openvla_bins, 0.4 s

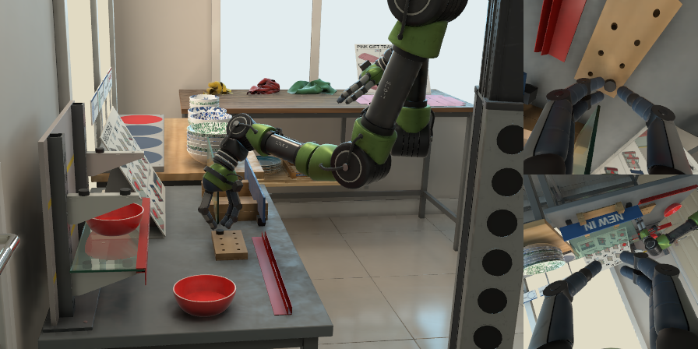R 248 -228 2003, -75 61 -26, 29 -4 -95, 25, tips 0 -22 145, 12 21 146, -12 20 146. L -105 120 1687, -2 96 28, -84 13 -53, 18, tips 0 18 145, 12 -17 147, -12 -17 147. Base. Camera 591, 2 -96 -28

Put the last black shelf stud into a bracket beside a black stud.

128 128 128 128 128 128 51 128 128 128 128 128 128 128 128 128 126 138 131 128 130 128 36 128 128 128 128 128 128 128 128 128 128 128 128
